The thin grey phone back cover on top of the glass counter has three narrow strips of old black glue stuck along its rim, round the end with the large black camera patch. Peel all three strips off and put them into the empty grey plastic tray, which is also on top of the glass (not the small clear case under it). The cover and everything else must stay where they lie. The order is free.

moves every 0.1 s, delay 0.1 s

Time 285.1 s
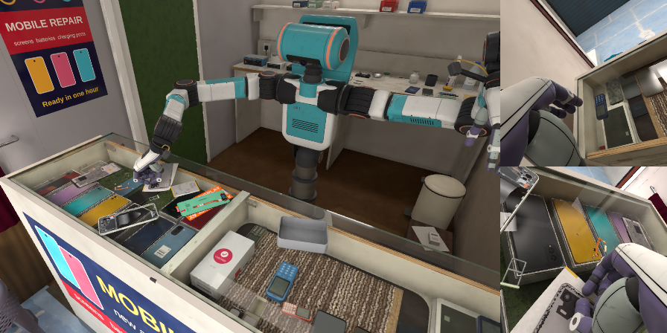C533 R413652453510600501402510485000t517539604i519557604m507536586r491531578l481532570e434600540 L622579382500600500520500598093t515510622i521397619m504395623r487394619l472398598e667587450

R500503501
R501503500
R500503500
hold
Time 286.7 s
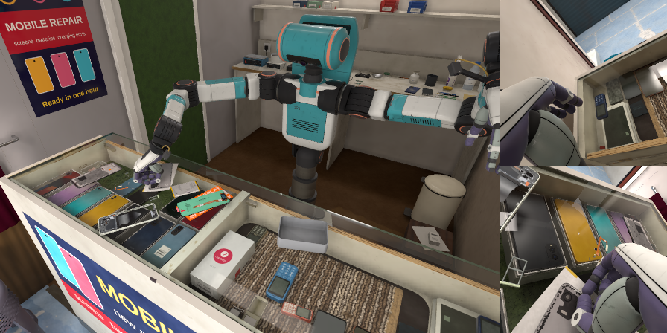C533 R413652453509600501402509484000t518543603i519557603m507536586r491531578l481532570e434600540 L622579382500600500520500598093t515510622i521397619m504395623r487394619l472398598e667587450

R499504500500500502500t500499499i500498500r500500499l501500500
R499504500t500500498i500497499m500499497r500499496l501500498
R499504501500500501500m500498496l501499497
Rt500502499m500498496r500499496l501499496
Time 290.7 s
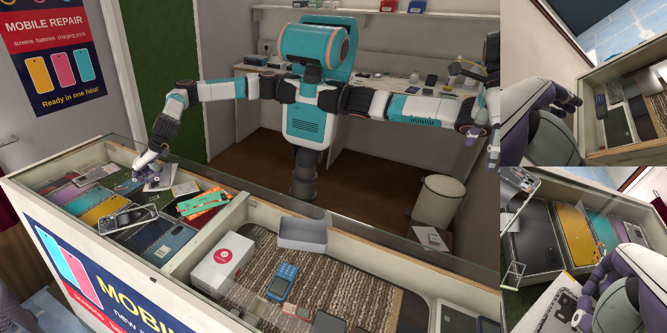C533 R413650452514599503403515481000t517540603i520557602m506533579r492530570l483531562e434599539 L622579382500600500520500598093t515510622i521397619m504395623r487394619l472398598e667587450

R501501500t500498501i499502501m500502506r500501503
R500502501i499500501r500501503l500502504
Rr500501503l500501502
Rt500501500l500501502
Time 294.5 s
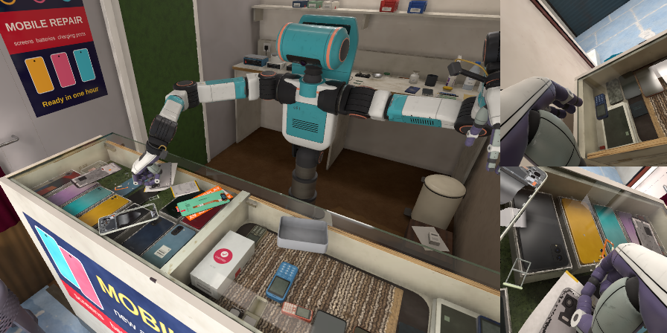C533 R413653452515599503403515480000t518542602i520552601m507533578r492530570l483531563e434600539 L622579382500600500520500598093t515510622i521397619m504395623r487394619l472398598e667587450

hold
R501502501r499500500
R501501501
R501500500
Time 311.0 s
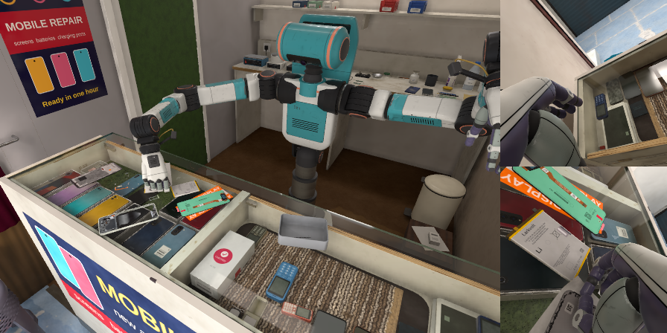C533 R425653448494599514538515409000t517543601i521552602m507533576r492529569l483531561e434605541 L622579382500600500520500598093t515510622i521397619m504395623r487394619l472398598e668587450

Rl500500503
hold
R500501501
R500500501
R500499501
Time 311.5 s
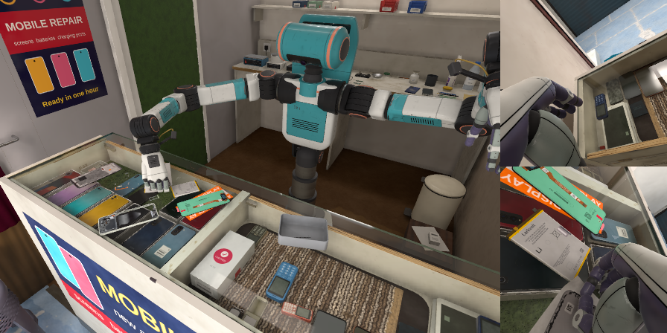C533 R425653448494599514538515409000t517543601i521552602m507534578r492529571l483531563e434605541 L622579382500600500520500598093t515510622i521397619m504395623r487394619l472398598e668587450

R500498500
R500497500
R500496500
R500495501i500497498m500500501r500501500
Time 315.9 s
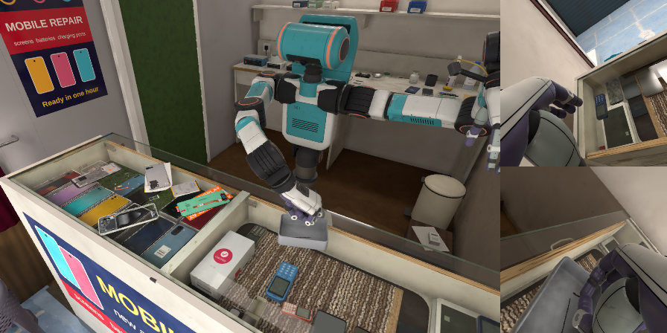C533 R535638392500600500598500482000t517543603i520551602m507533571r492529565l482531558e499595472 L622579382500600500520500598093t515510622i521397619m504395623r487394619l472398598e668587450

R500515502
R500521502
R500521502
R500517503
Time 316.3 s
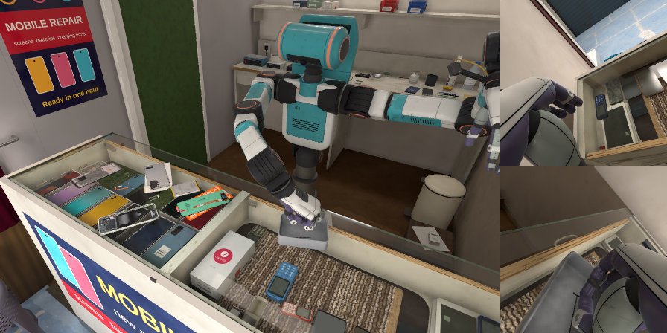C533 R535645393500600500598500482000t517543603i520551602m507533571r492529565l482531558e497600473 L622579382500600500520500598093t515510622i521397619m504395623r487394619l472398598e668587450

R500513502
R500509501
hold
R500500501
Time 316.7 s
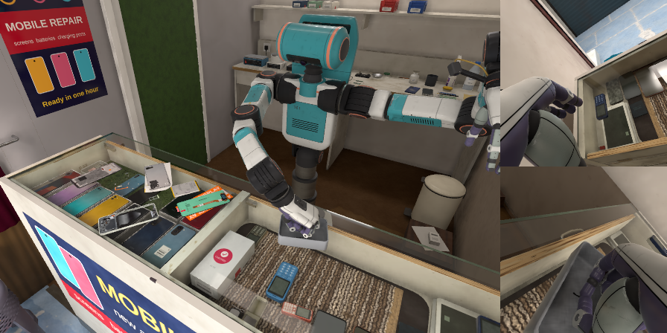C533 R535650393500600500598500482000t517543603i520551602m507533571r492529565l482531558e497602473 L622579382500600500520500598093t515510622i521397619m504395623r487394619l472398598e668587450

hold
Rr500500498l501500499
Rt501504498i500496498r500500499
Rt500499500i500501500r500500501l500500501
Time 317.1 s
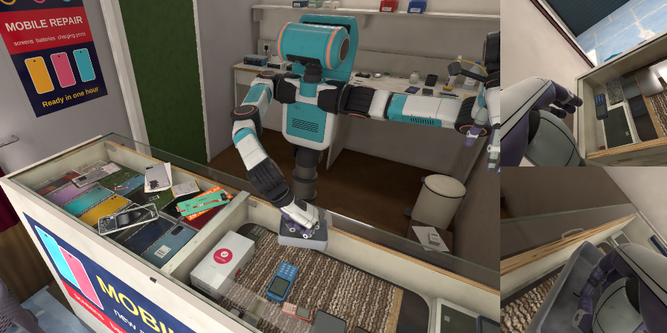C533 R535650394500600500598500482000t517542603i520551602m507533571r492529564l483531557e496602473 L622579382500600500520500598093t515510622i521397619m504395623r487394619l472398598e668587450

Rr500500501l500500501
hold
Rt500498500i500501500
Rt500494501i499506502m500501507r500500504l501500504
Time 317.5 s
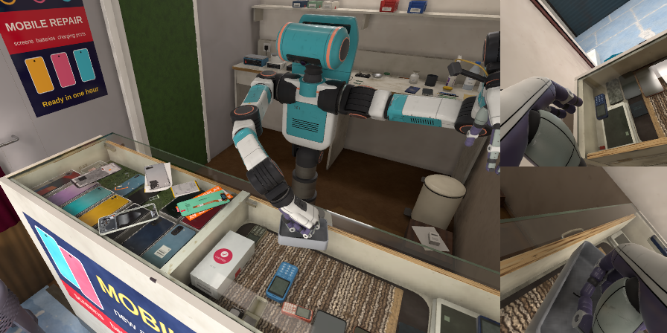C533 R535650394500600500598500482000t517541603i520552602m507533570r492529565l482531558e496602473 L622579382500600500520500598093t515510622i521397619m504395623r487394619l472398598e668587450

Rt501494502i499506502m499501511r500499506l501499506
Rt501497500i499505501m499502511r499501509l500501507
Rm499502509l500501505
Rt500501500m500501503r499502505l500501503
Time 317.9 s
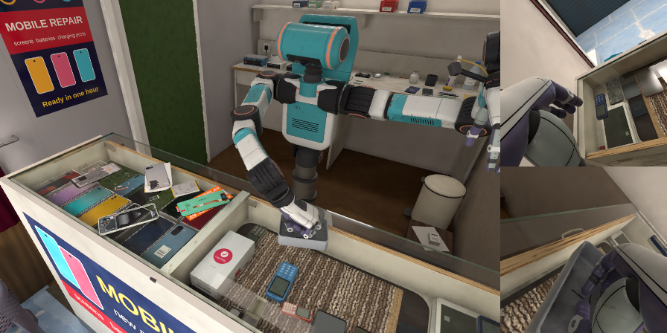C533 R535650394500600500598500482000t517536604i519558604m506534581r492529573l482530564e496602473 L622579382500600500520500598093t515510622i521397619m504395623r487394619l472398598e668587450

Rm500501503l500501502
Rm500501503r500501503l500501505
hold
Rl500501504
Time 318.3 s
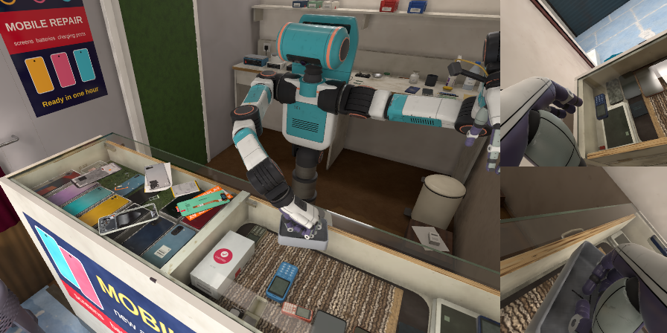C533 R535650394500600500598500482000t517537604i519559604m506536587r491531578l482532569e496602473 L622579382500600500520500598093t515510622i521397619m504395623r487394619l472398598e668587450

hold
R500489500t500501499i500499499r500500499
R500473500t501504497i501496498m500500498r500500497l500500499
R496461503t500501499i500499500m500501500r500500499l500500501
R490456507500498501500t500504498i500496498m500499498r500499497l501500499e489474504
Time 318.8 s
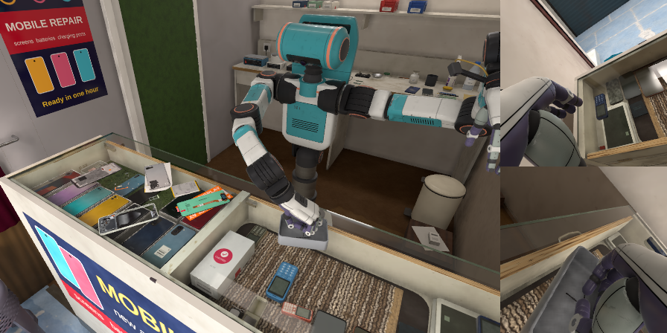C533 R535642394500600500598500482000t518539603i520557603m506536586r491531578l482532569e495597473 L622579382500600500520500598093t515510622i521397619m504395623r487394619l472398598e668587450

R477466514501497501500t500499502i500501501m500500501r500500501l500500501
R465483521501496501500i500501501
R457496526500495501500
R455500527500495502500
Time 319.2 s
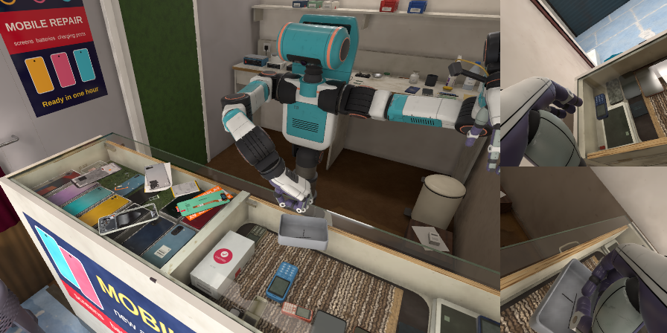C533 R523631400498600500599502487000t518539604i520557603m506536586r491531579l482532570e480593479 L622579382500600500520500598093t515510622i521397619m504395623r487394619l472398598e668587450

R456501527501495502500r500500499e463500521
R457502527501495502500e466499522
R456502527501495501500e468500524
R455502527501495501500e471502524
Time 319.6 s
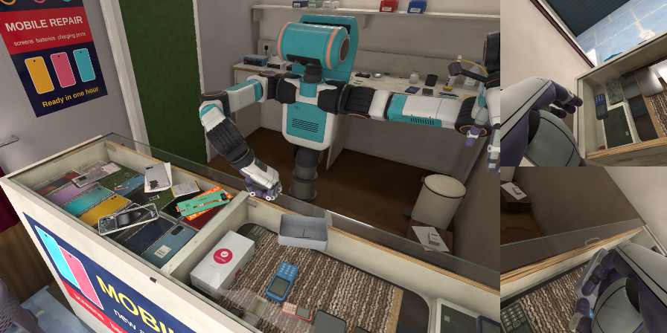C533 R504631412495600500600505494000t518538604i519557604m506536587r491531578l482532570e464593489 L622579382500600500520500598093t515510622i521397619m504395623r487394619l472398598e668587450

R456501526501495502500
R457501527501495502500
R457501527500495502500
R456501527500495502500
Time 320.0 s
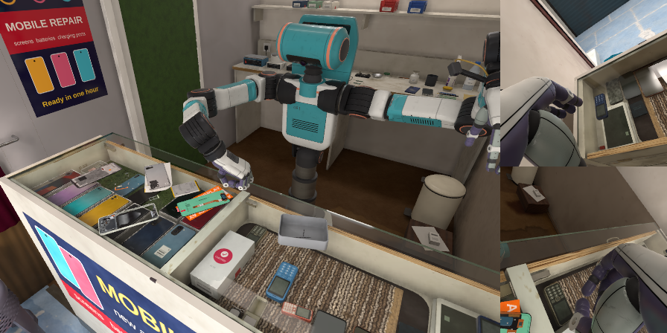C533 R484632424493600500600507502000t518538604i519557604m506536587r491531578l482532570e453595500 L622579382500600500520500598093t515510622i521397619m504395623r487394619l472398598e667587450

R455501526501496502500e482497524
R456501526501496502500
R456501527500495502500
R456502527500495502500
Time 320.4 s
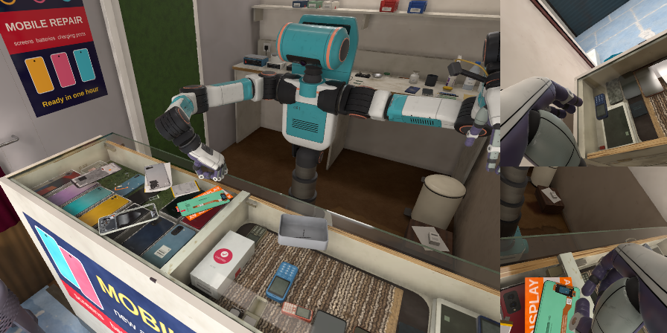C533 R464633436490599499599510509000t518538604i519557604m506536587r491531578l482532570e445594511 L622579382500600500520500598093t515510622i521397619m504395623r487394619l472398598e667587450

R456501526500495502500
R457501526500495502500e490496519
R457504526500495502500e491496518
R458508526500495502500
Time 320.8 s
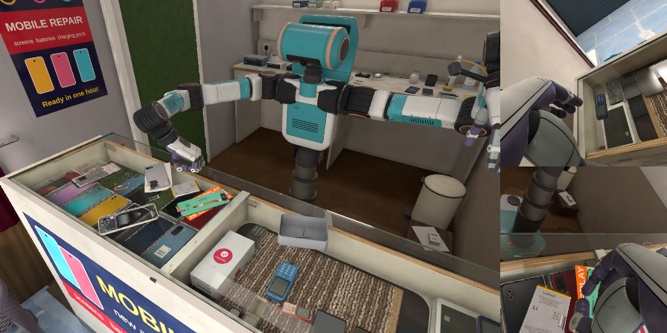C533 R445634448488599497598513516000t518538604i519557604m506536587r491531578l482532570e441594519 L622579382500600500520500598093t515510622i521397619m504395623r487394619l472398598e668587450

R464517522501496502500
R474525516500496502500
R483527511500497502500
R489523507
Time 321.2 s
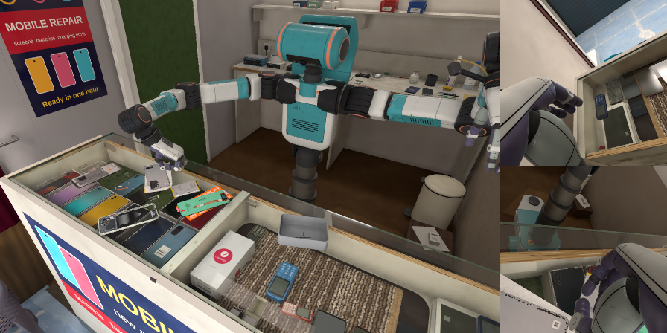C533 R431643456486599496596515523000t518538604i519557604m506536587r491531578l482532570e438598524 L622579382500600500520500598093t515510622i521397619m504395623r487394619l472398598e668587450

R493517504
R495513503
R497508502
hold
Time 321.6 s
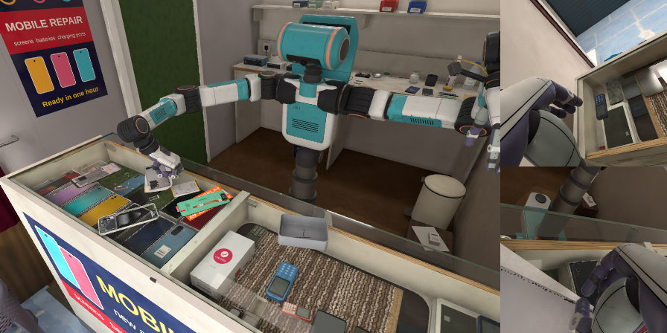C533 R427650458485599496596516523000t518538604i519557604m506536587r491531578l482532570e438601524 L622579382500600500520500598093t515510622i521397619m504395623r487394619l472398598e668587450

hold
hold
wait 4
R500501501
R500503501
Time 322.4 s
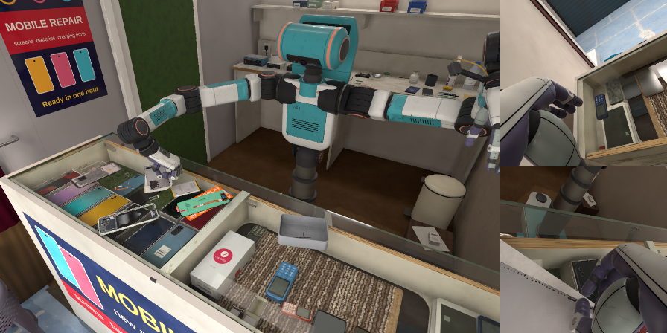C533 R427650458485599496596516523000t518538604i519557604m506536587r491531578l482532570e438601525 L622579382500600500520500598093t515510622i521397619m504395623r487394619l472398598e668587450

R500505501
R500505501
R500504501
R500503500
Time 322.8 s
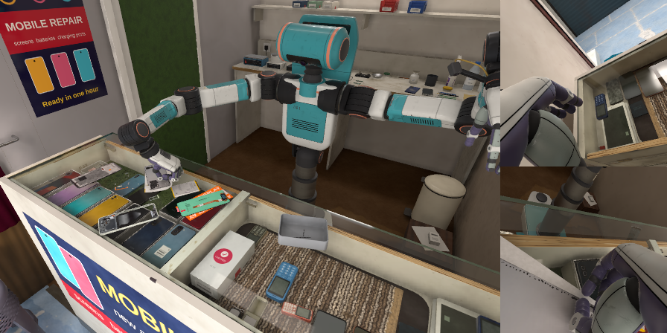C533 R427652458485599496596516523000t518538604i519557603m506536587r491531578l482532570e438602525 L622579382500600500520500598093t515510622i521397619m504395623r487394619l472398598e668587450

hold
Ri499501501
hold
hold
hold
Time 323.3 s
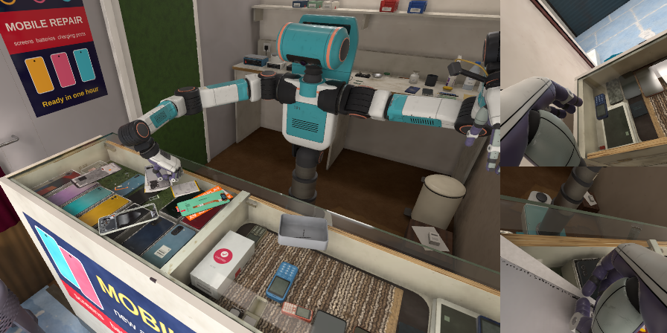C533 R427652458485599496596516523000t518539604i519557603m506536587r491531578l482532570e438602525 L622579382500600500520500598093t515510622i521397619m504395623r487394619l472398598e668587450

hold
hold
Ri499502502
Rt499499500
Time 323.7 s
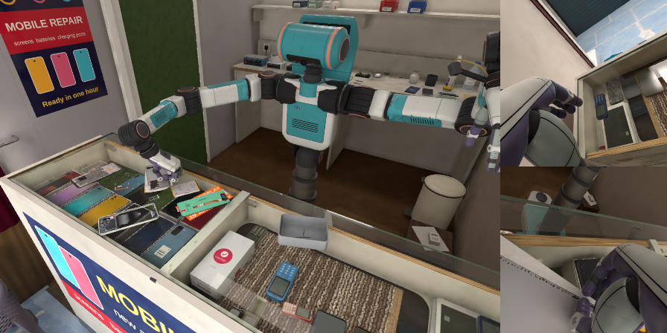C533 R427652458485599496596516523000t518539604i519557603m506536587r491531578l482532570e438602525 L622579382500600500520500598093t515510622i521397619m504395623r487394619l472398598e668587450

hold
Rt500502500i500498500
R500503500t500504500i500496499
hold
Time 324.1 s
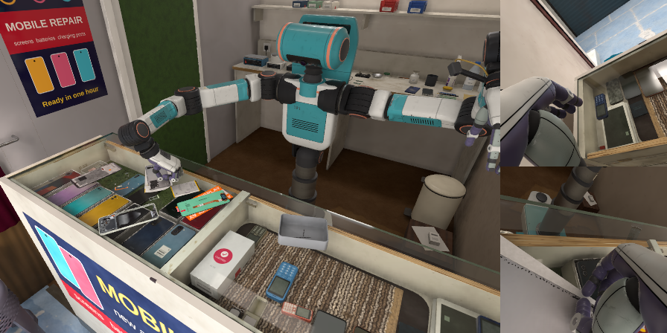C533 R427652458485599496596516523000t517541602i519555603m506536587r491531578l482532570e438602525 L622579382500600500520500598093t515510622i521397619m504395623r487394619l472398598e668587450

R500503501t500499502i500496499
Rt501496502i501496499
Rt501496502i501496499
Rt501500501i501498499
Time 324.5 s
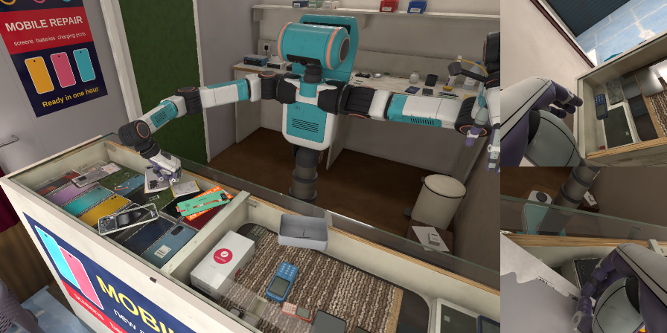C533 R427653458485599496596516523000t517540602i520552603m506536586r491531578l482532570e438602525 L622579382500600500520500598093t515510622i521397619m504395623r487394619l472398598e668587450

Rt501505499i501496497m500499497r500499497l501500498
Rt501509496i501493494m500498496r500499496l502499496
Rt501510496i501492494m500498496r500499496
Rm500498496r500499496l502499496
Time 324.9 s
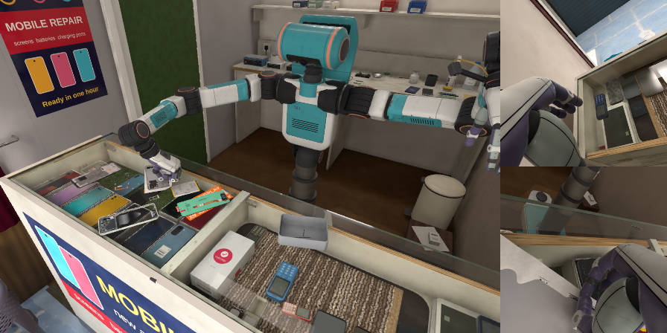C533 R427653458485599496596516523000t517542601i521551601m506534583r491531575l483531567e438602525 L622579382500600500520500598093t515510622i521397619m504395623r487394619l472398598e668587450

Rm500498496r500499496l502500496
Rm501499496r500499496l501499496
Rm501499496r500499496l501499496
Rm500499496r500499496l500500497
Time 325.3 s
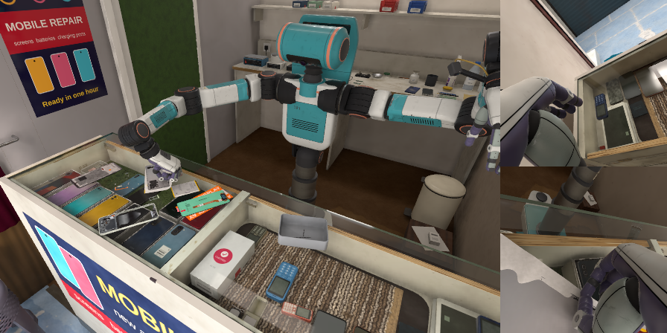C533 R427653458485599496596516523000t517542602i520551601m507533578r492529571l484530562e438602525 L622579382500600500520500598093t515510622i521397619m504395623r487394619l472398598e668587450

Rm500499496r500499496
Rt502506497i501495496m500499496r500499496l500500497
Rt501500500i500500499m500499496r500499496l500500497
R500501500t501499501i500501500m500500498r500500497l500501499
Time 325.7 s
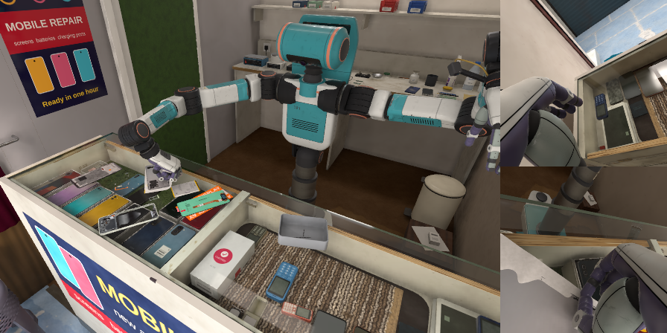C533 R427653458485599496596516523000t517542602i520552602m507531573r492528567l483530558e438602525 L622579382500600500520500598093t515510622i521397619m504395623r487394619l472398598e668587450

R500500500t501501500i501498498m500502501r500501499l500501503
R500499500t501505498i501494496
R500498501t502508496i502492494m500501500r500501498l501500502e499495499
Ri501492495m500500498l501500500
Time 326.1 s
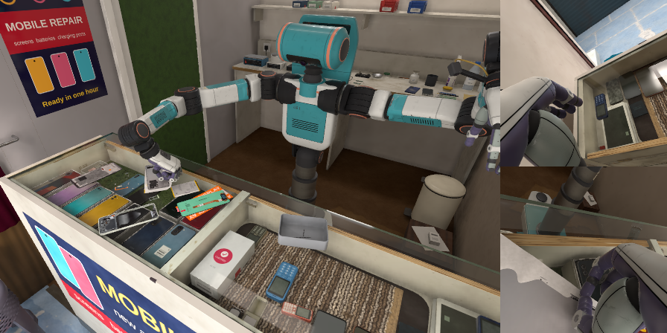C533 R427653458485599496596516523000t517542602i521551601m507533574r492529567l483531559e438601525 L622579382500600500520500598093t515510622i521397619m504395623r487394619l472398598e667587450

R500497500t502508496m500499497r500500496l501500499
R500498500l500500499
R500498500t501506498i501496497m500499497r500500496l500500498
R500498501t500500501i500501500m500499497r500500496l500500497
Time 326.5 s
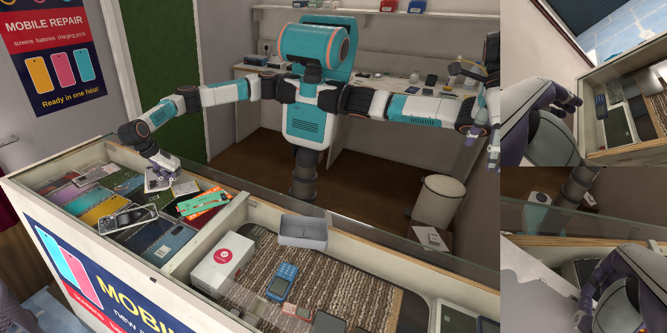C533 R427652458485599496596516523000t517542602i520551601m507532571r492529564l483531557e438601525 L622579382500600500520500598093t515510622i521397619m504395623r487394619l472398598e667587450

R500498501t500499501m500501500r499500499l501500501
Rt501499500m500501504r499501502l501500505
Rm500501506r499501504l501500506
Rm500501506r500501504l501500506
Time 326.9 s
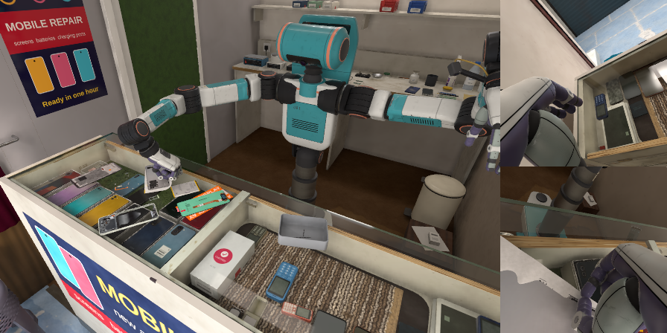C533 R427651458485599496596516523000t517540603i520553602m507533573r492529566l483531559e438600525 L622579382500600500520500598093t515510622i521397619m504395623r487394619l472398598e667587450

Rt501504498i501496498
Rt502508495i502493495m500500501r500500499l501500501
R500498500500498500500t501507496i501495496r500500499l500500501
R501497499500493500500t500502499i500501499m499501503r499500502l500501504
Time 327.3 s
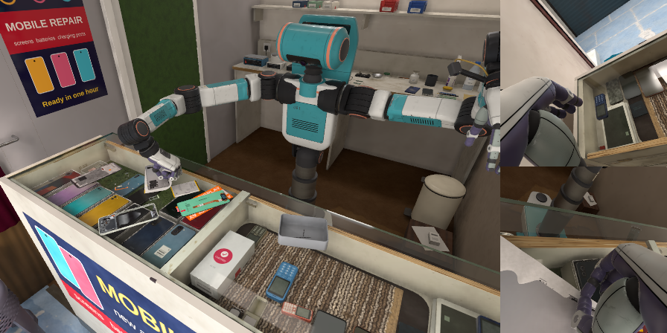C533 R427651458485599496596516524000t517541602i520551601m507533576r492530569l483531561e438600525 L622579382500600500520500598093t515510622i521397619m504395623r487394619l472398598e667587450

R501496497500489500500t500497501i499506502m499501506r499501507l500501505
R502496496500486500500t500495502i499508503m500500507r499501507
R502498496500486500500t500496502m500501506l500500502
R502501497500488500500m500501503r500501503l500501502
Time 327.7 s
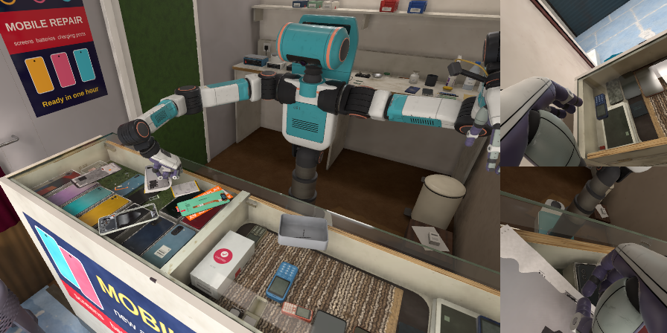C533 R428650457486599493589515542000t517537604i519558603m507534583r491531576l483531566e440600520 L622579382500600500520500598093t515510622i521397619m504395623r487394619l472398598e668587450

R501502498500492500500m500501502l499501505
Rt500501500m500501502
Rm500501502
hold
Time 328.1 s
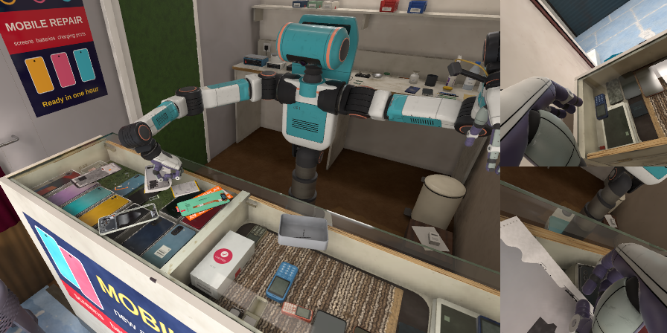C533 R428651456487599492586515548000t517538604i519559603m507536586r491532578l482532570e441600518 L622579382500600500520500598093t515510622i521397619m504395623r487394619l472398598e668587450

Rm500501501
R500500501
R499502501
R499503500500499500500
R500504500i500499500
R500504500
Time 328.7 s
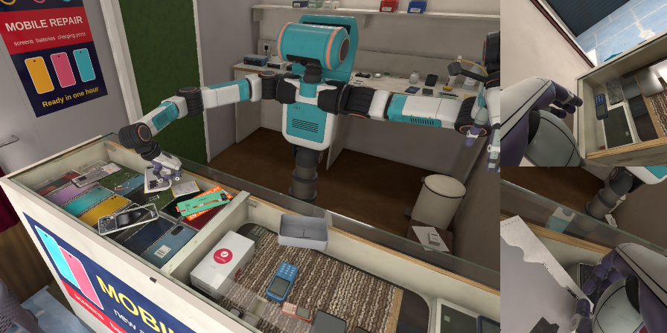C533 R428652456487599492586515549000t517538604i519559603m507536587r491532578l482532570e441600518 L622579382500600500520500598093t515510622i521397619m504395623r487394619l472398598e668587450

R500504500
Ri500499500
Rt501501500i500499501
hold
